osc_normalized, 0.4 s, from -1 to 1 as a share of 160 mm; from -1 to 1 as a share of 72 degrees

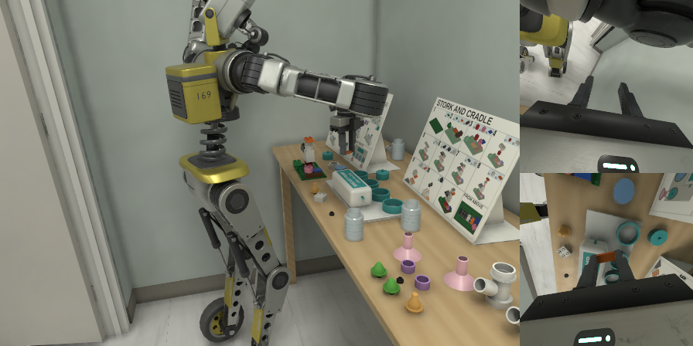R 359 -228 138, 1 0 -100, 100 6 1, 31. L 156 204 352, -49 38 -78, 9 92 39, 46. Base. Camera -495 -1153 552, 45 82 -36, 86 -51 -9

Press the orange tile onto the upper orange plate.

[-0.095, 0.648, 0.173, 0.004, 0.002, -0.217, 0.62, 0.000, 0.000, 0.000, 0.000, 0.000, 0.000, 0.17, 0.000, 0.000, 0.000]
